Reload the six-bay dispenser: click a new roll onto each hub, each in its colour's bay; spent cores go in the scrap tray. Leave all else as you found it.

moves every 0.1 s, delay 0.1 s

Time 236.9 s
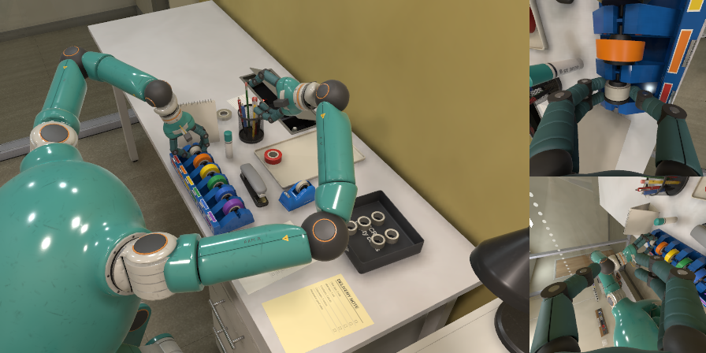C542 R495668506432540561528592471048t500467645i512532647m488532646e528678403 L449733533530594515416533457031t500523645i512476647m488475646e367678564

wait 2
L500497500
L500492500
L501482500499499500500
L502474500498496500500
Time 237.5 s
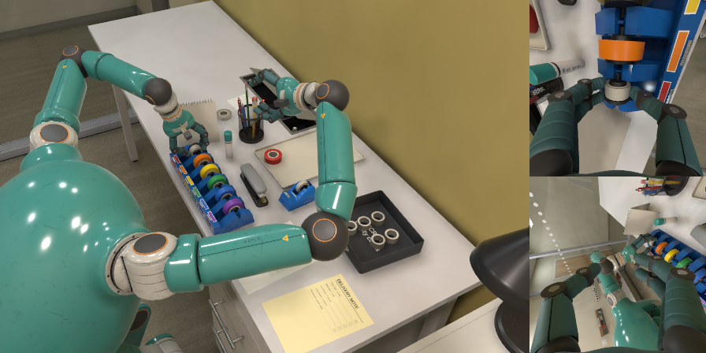C542 R495668506432540561528592471048t500467645i512532647m488532646e528678403 L449731533530594515416533457031t500523645i512476647m488475646e367677564

L505471498495488499500
L508472497491479497500
L512476496487471496500e511490498
L514480494484465496500
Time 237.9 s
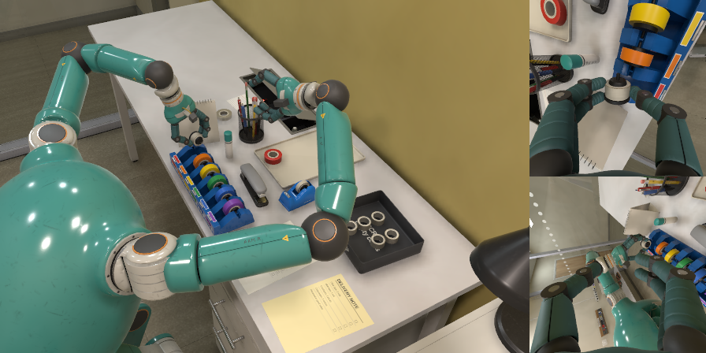C542 R495668506432540561528592471048t500467645i512532647m488532646e528678403 L451718532529595512430530435031t500523645i512476647m488475646e369673563

L514482493483463497500
L515482494483462497500
L515481494483462498500
L514482494483461499500
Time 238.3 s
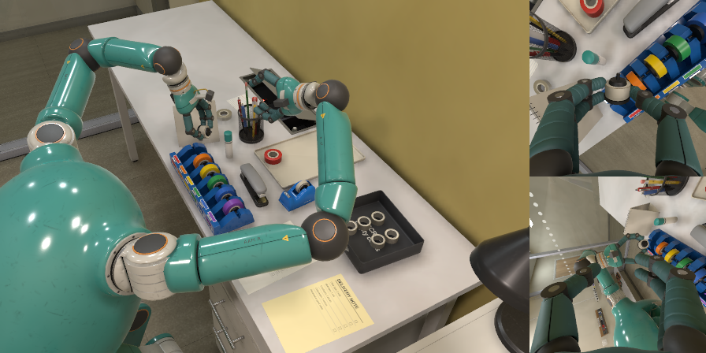C542 R495667506432540561528592471048t500467645i512532647m488532646e528678403 L458710529529596504478511403031t500523645i512476647m488475646e375671563

L514481494483461500500e512491497
L515481494483462500500e513490496
L515481494483462501500e513491496
L514481494483462502500
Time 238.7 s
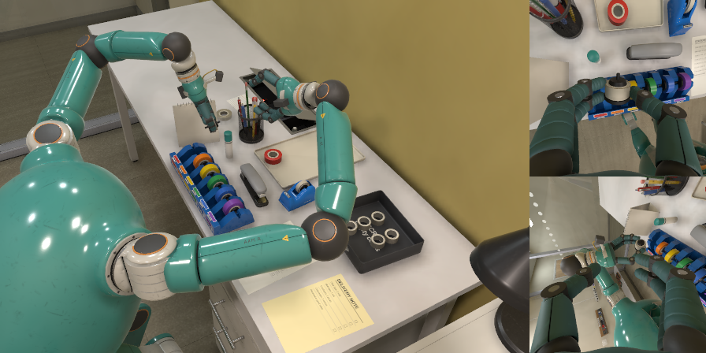C542 R495667506432540561528592471048t500467645i512532647m488532646e528678403 L464702526529596496535485408031t500523645i512476647m488475646e381667561

L514480494483462503500
L514480494483462504500
L514481494483462505500
L514481494483462505500
